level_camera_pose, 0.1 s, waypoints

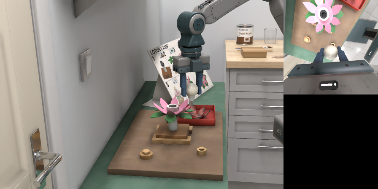R 147 408 1263, 0 100 0, 94 0 33, 43. Camera 634, -1 31 95, 100 4 0
R537602566500600500594500533043

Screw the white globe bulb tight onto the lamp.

R531602577500600500554500584037
